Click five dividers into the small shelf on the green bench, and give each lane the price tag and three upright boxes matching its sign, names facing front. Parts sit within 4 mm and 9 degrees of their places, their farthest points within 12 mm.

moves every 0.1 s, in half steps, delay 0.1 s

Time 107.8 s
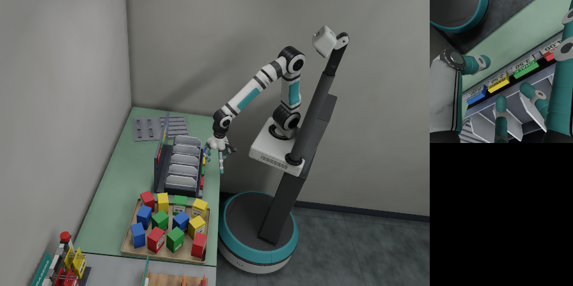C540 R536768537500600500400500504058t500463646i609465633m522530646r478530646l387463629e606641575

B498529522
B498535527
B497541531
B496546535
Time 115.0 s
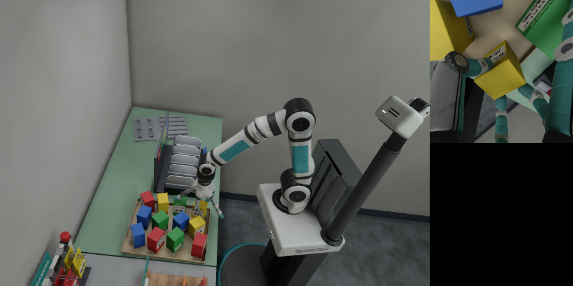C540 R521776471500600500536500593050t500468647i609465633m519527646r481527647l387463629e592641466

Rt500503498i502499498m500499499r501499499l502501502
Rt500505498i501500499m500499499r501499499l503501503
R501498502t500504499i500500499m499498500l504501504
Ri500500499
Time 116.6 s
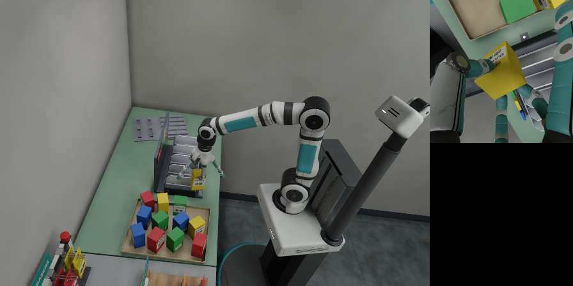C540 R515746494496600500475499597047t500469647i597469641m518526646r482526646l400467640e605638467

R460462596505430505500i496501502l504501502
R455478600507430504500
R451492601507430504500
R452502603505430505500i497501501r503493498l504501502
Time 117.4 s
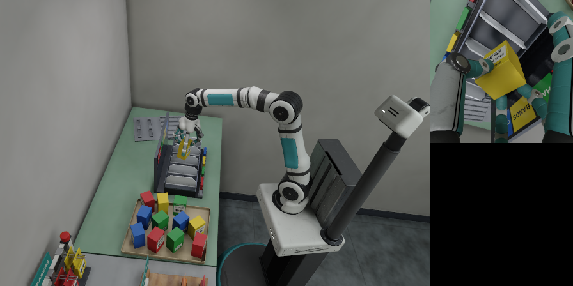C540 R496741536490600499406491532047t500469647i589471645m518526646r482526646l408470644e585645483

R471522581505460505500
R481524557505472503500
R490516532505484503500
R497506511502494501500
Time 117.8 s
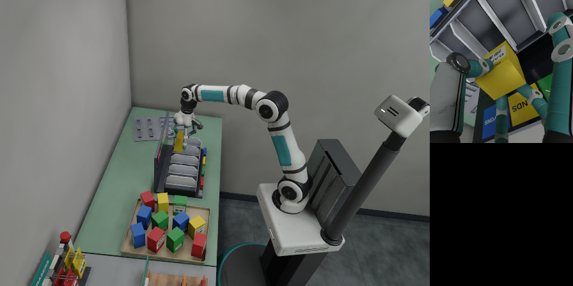C540 R490747552489599500401489506047t500469647i589471645m518526646r482526646l410471645e576652494

hold
hold
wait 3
R505496496
hold
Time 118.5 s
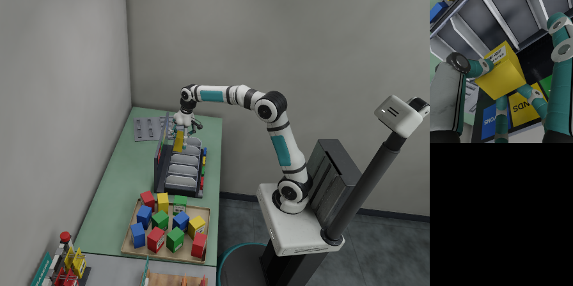C540 R490747553488599500401488505047t500469647i589471645m518526646r482526646l410471645e575653495

hold
hold
R494512500500500494500t500508497m498494498r502494498l501500500
R485526500499500490500t500506498m499495499r501495499
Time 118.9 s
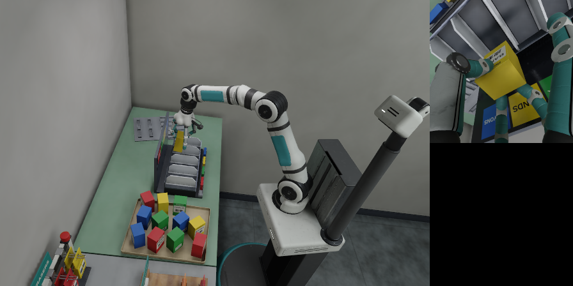C540 R490747553488599500401488505047t500469647i589471645m518526646r482526646l410471645e575653494

R482540501499500488500t500505498i502499499r501496499l499500500
R484544500501500487500t500504498i504498498m500496499r500496499l496499498
R490548501500500492500i506498497m500497499r500497499l494498497
R498546499i507498496l493498496
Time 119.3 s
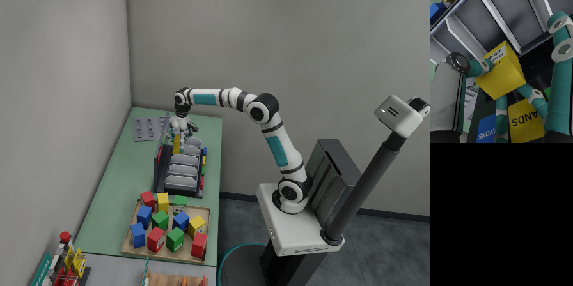C540 R487755553497600500400497505048t500468647i590471644m519526646r481526646l410471644e568659498

R502536499t500504499i507498496m500498499l493498496
R502524499i507498496l494498497
R501512498t500503499r500498499l495498497
Ri504499498l496499498
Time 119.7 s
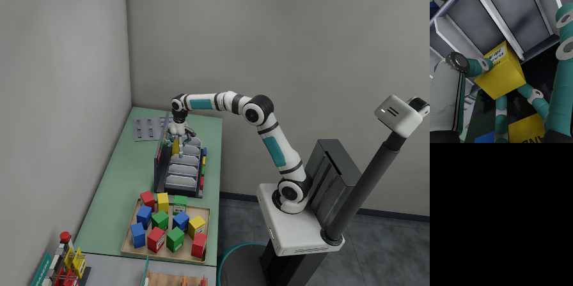C540 R486763553498600499400498505048t500468647i598468640m519526646r481526646l402468640e565662499

Ri503499498l497499498
Ri503499498r500498500l497499498
Rt500502499i501500499m500498500l499500499
Rt500501500i499500500m500499500r500499500l501500500
R500500500t500499500i499500501m501500500r500500499l501500501
Ri499500501m501500500r499501500l501500501
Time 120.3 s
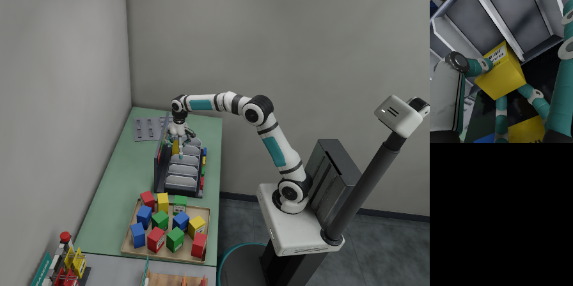C540 R486763553498600500400498505049t500468646i602467637m519526646r481527646l398467637e565662499

Rt500499500m501501500
Rt500499500m501501500r499501500
R502496499t500497500m502503500r497503500
R502484499t500497500
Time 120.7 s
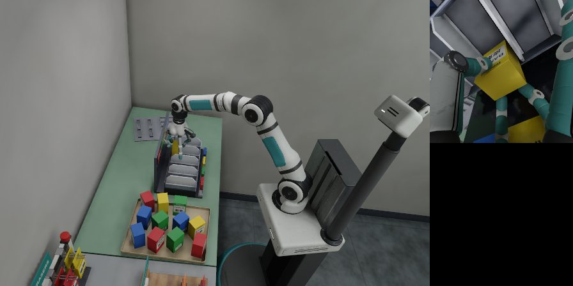C540 R486764553498600499400498505052t500466647i602467638m520528646r481528646l398467638e565662499

R501470498t500497500i502499498r498502500l498499498
R505460495i507498495l493498495
R509458489i509497493l491497493
R525468472i508498494l492498494
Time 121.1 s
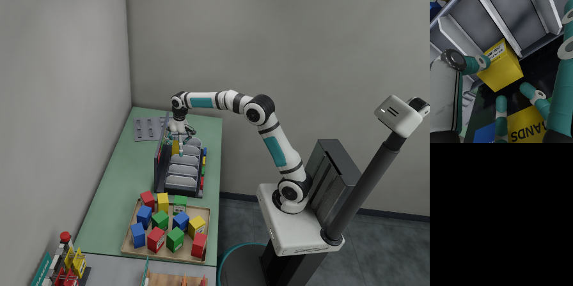C540 R486758552498600500400498505058t500463647i606465635m522530646r478530646l394465635e566661498

R540482451500504500500i504499496l496499496
R552492427500518500500i503499497
R557496407499534498500l498499498
R548498395499552498500
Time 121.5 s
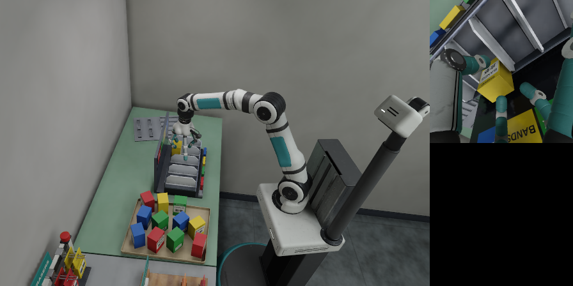C540 R494755541498600500401498514058t500463647i612464630m522530646r478530646l389464630e573653492

R531500389499564498500
R510504387498572499500
R494506388498576499500
R478508390498580499500
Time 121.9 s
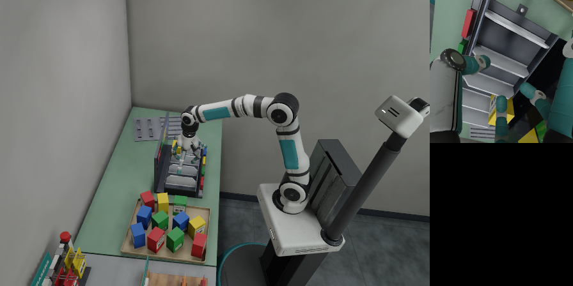C540 R499755517499600500418499558058t500463647i612463629m522530646r478530646l387463629e582646481

R472512392498580501500
R478520392498578501500
R490528391498576499500
R505532397498570499500
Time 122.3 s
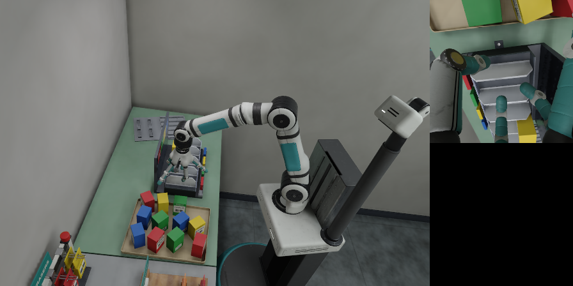C540 R494759494500600501463499593058t500463647i612463629m522530646r478530646l387463629e581645474

R517536406498560501500
R522534430501544502500
R521530455500528500500
R513518480498514501500
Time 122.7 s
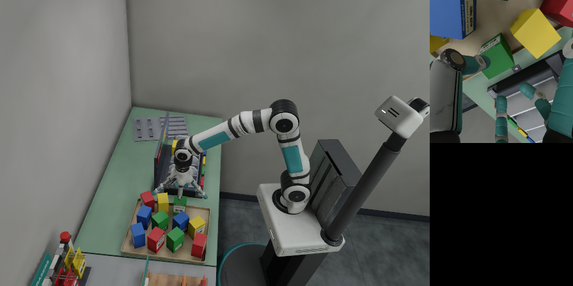C540 R497766476500600501501499600058t500463647i612463629m522530646r478530646l387463629e580645468

R505506495
hold
hold
hold
hold
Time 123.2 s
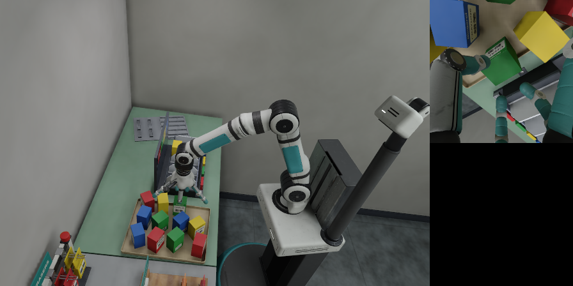C540 R498768474500600500505500600058t500463647i612463629m522530646r478530646l387463629e580645467

R501500504
hold
hold
R501498502
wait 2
R502514501
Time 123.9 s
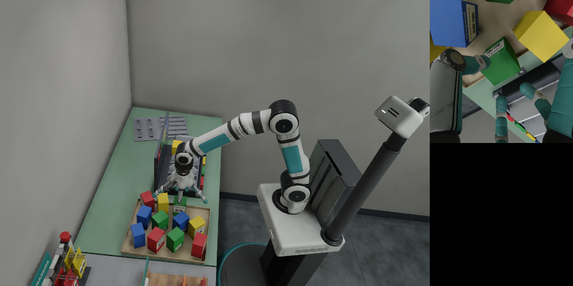C540 R498768474500600500505500600058t500463647i612463629m522530646r478530646l387463629e579645468

R502532499
R502540499499500498500
R502534501t500502500m499499500r500499500
R502520501t500505500m497496500r502497500
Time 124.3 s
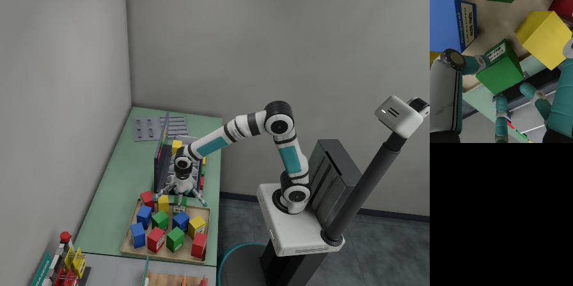C540 R498775474501600500505500600058t500463647i613463629m522530646r478530646l387463629e576647468

R502508501t500505500
Rt500505500m497496500r502497500
Rt500501500m497496500r502497501
Rm501500500r502497501
Rr501499500
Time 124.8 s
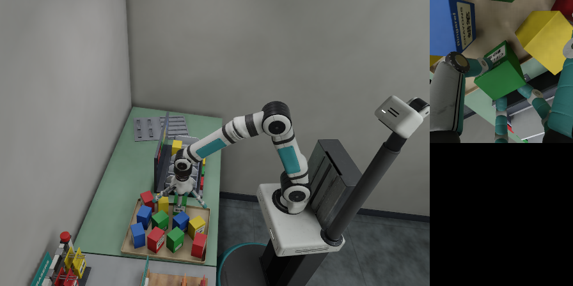C540 R498777474501600500505500600050t500467647i613463629m519526647r481527647l387463629e574648468

Rt500505499i498501502m498497499r501499499l501501501
Ri496501504l503501503
Ri495502505l503501503
Rr501498499l504501503
R502496501t500505498i498501501m498496499r502497499
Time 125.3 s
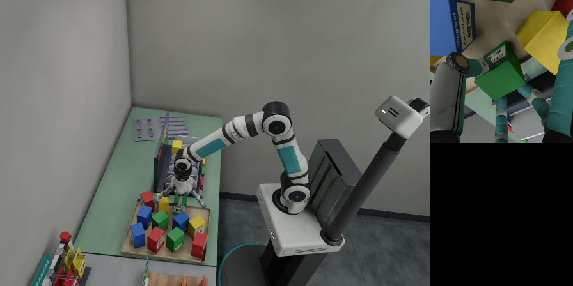C540 R498777474501600500505500600049t500468647i608465633m519526647r481527647l390464632e574648468

R503474503501494502500t500508496i498501502m496493497r503494497l503501503
R502448506501486502500t500510496i496501503m495492497r504493497l506502505
R500420515501472502500i496501503
R497404528501456504500i496501503l506502505
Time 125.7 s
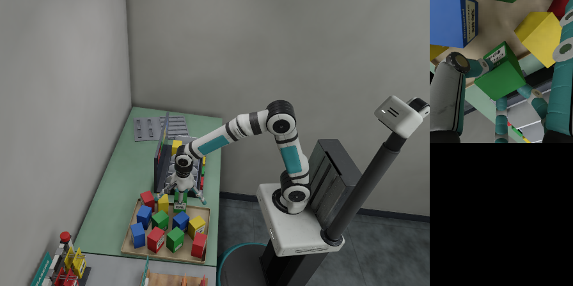C540 R498770475500600500498500600047t500469646i604466637m518526647r481526646l395466636e578646468

R495402549501444504500i496501503l506502504
R494412566501436504500m496492497
R490424582503430503500
R488436593504426505500l503501502
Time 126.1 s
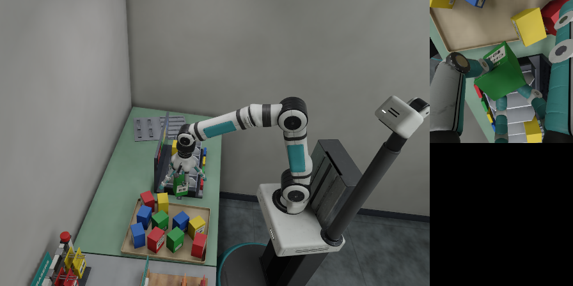C540 R496750486496600500457498590047t500469646i600467640m518526647r481526646l402468641e587642469

R489450601505424505500l504501502
R488464605506424507500
R486482608508426506500
R487498610508430506500l503501501
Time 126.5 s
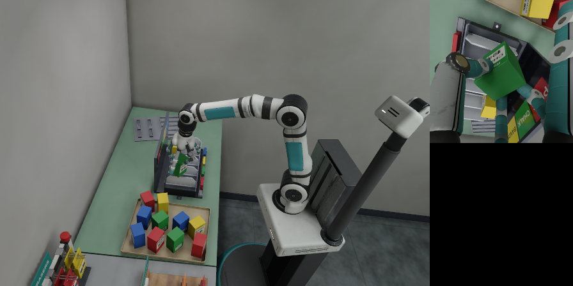C540 R493741507492600500416493554047t500469646i600468640m518526647r481526646l406469643e588642474

R488512607507438504500
R489520601507446504500r503493498l503501502
R490526577505460503500m497492497l503501501
R495524549505474503500
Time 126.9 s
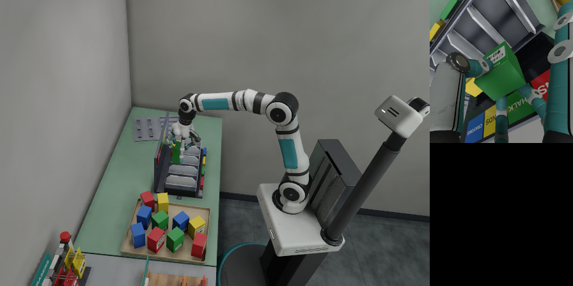C540 R490744529489599501402489513047t500469647i600468640m518526647r481526646l409470644e582646482

R500514521502486501500
R502502506502496501500
hold
hold
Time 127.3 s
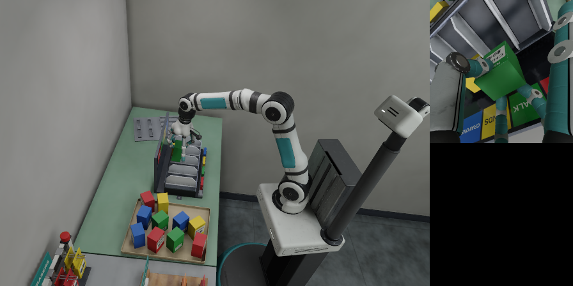C540 R489747534488599501401488504047t500469647i600468640m518525647r481526646l411471645e579648486

hold
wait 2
R503496497
hold
hold
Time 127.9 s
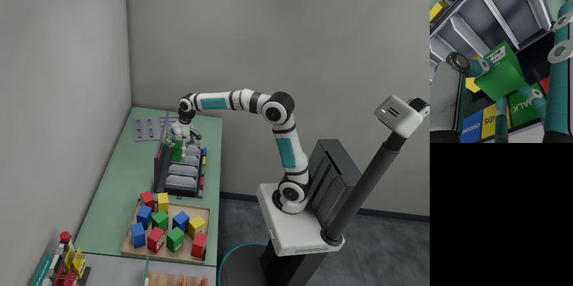C540 R489747534488599501401488505047t500469647i600468640m518525647r481526646l411471645e579648485

hold
R498520501499500498500t500507497m498493497r501495498
R494544500499500496500t500506498m499494498r500496499l499500500
R492560500t500505498i501500499l497499499
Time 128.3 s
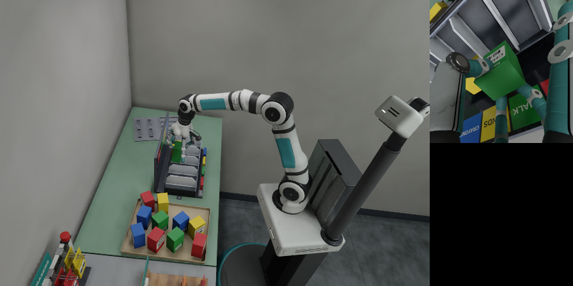C540 R488751534489599501401489505047t500468647i600468640m519525646r481526646l411471645e577649487

R494560500i503499498m500496499r500497500l495499498
R498552499t500505499i504499497r500498500l494498497
R500536500i506498496m500497499l493498496
R500516500t500504499i505498496r500498499l493498496
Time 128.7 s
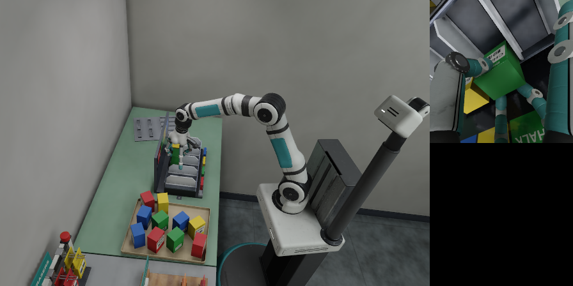C540 R487762534490599501401490505048t500467647i601467639m519525647r481526647l406469643e573652488

R502504499i505498496l494498496
Rr499498499
Rl497499498
Rt500503499m500498500
R500500500t500501500m500499500r500499500l500500501
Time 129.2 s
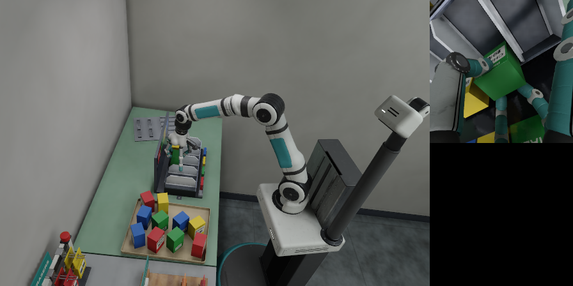C540 R487763534490599501401490505049t500468647i606465635m519526647r481526646l399467638e572653489

Rt500499500i499500501m501500500r500500501l502501501
Rm501500500r500501500
Rt500499500m501501500r499501500l501500500
Rt500499500l500500499
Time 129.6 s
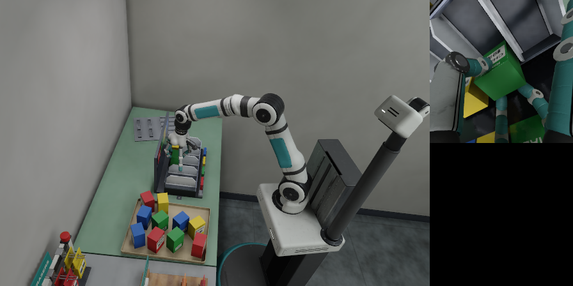C540 R487763534490599501401490505050t500467647i606465635m520527647r481527647l400468639e572653489

Rt500496500m502503500r497503500
R502496499500500508500t500497500m503503500r498502500
R502492499500500516500m502502500
R504490499501500518500r500499500l499500500
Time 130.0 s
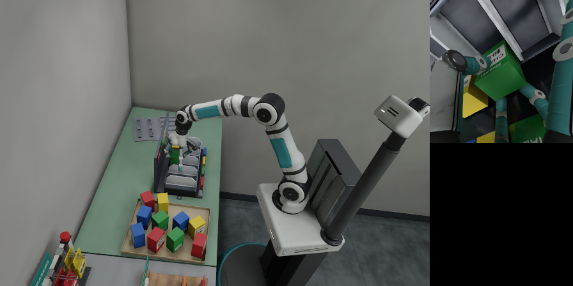C540 R486763534486599501401486505057t500463647i606465636m522529647r479530647l400468639e572652489

R504492501501500518500m500499500r500499500
R504494499500500516500
R502494499501500512500
R502494499500500508500
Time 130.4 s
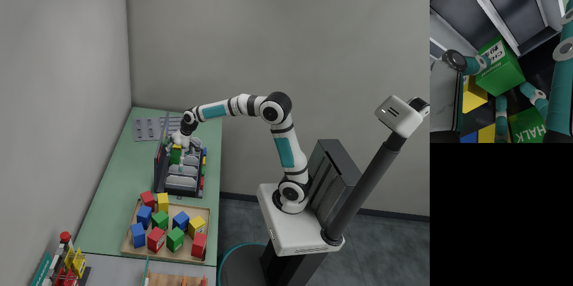C540 R486762534474596501404474505057t500463647i606465636m522529647r478529647l399468638e577649487

R500496500500500506500i502500498l496499498
R498496501500500506500i505499496m499500500l493497495
R496498501i506498495l491497493
R496498501t500500499i505498495l493497494
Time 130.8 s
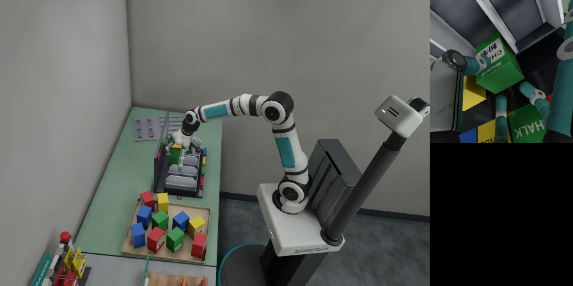C540 R486761534469595501405469505057t500463647i608465633m522529647r478529647l395466636e579648487

R500496500i503499497l494498495
R506482498
R512468499t500499500i504499496m501501500r500501500
R513456494500502500500
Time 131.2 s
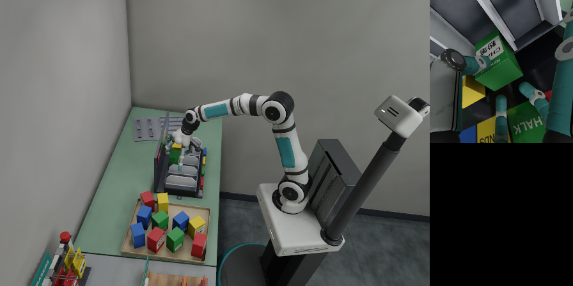C540 R486759534469595501405469505056t500463646i610464632m521529647r479529647l387463629e579648487

R511454487498506499500
R506458463493518498500
R503462437489534497500
R504468412486548496500
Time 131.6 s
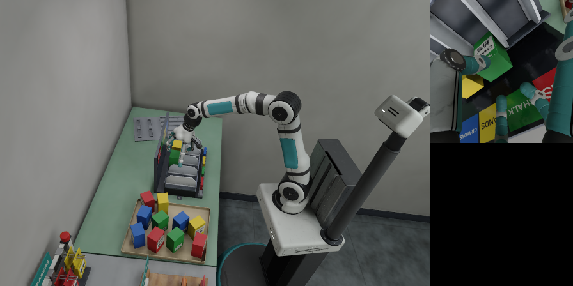C540 R487750528470595501406470515058t500463647i610464632m522530647r478530647l387463629e584645483

R507472398483558492500
R508482396481566493500
R507492398481568493500
R500502402481570493500
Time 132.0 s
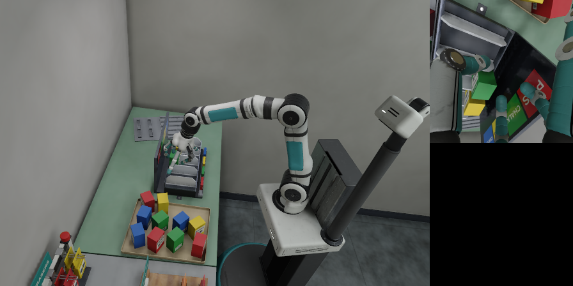C540 R488746507476597502420479557058t500463647i610464632m522530647r478530647l387463629e590642475

R492508405481572493500
R485514409483574492500
R479518410483574492500
R474522414485576492500
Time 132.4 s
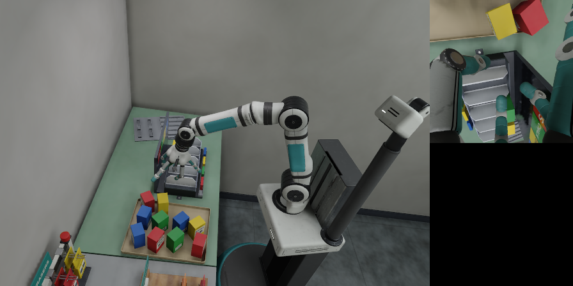C540 R486748487482598502460491591058t500463647i610464632m522530647r478530647l387463629e588642470

R470522415486576494500
R464524417488576493500
R462526417490576493500
R459528418492576492500
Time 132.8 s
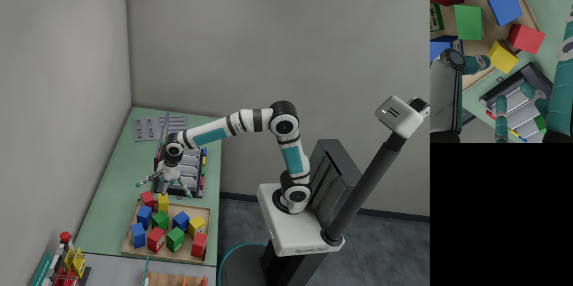C540 R479754469489599501514501599058t500463647i610464632m522530647r478530647l387463629e579645466

R456528417492576492500
R451528414492576494500
R447530413494574493500
R447530415496568493500
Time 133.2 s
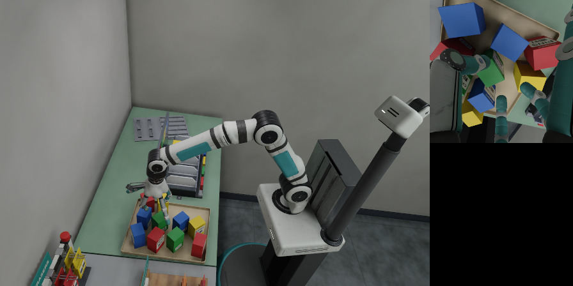C540 R469760450495600501564503577058t500463647i610464632m522530647r478530647l387463629e566653460

R449532421496560495500
R458530437499546496500
R471524456499530498500
R486514479498516501500
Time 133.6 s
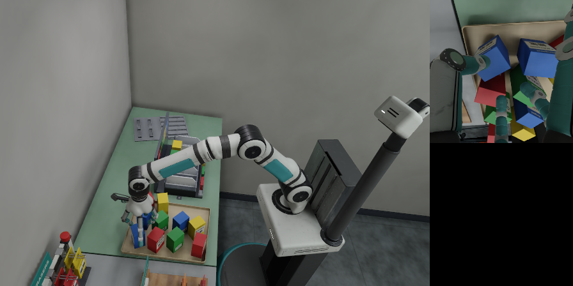C540 R459767435500600501589500546058t500463647i610464632m522530647r478530647l387463629e553664453

R496504495
hold
hold
hold
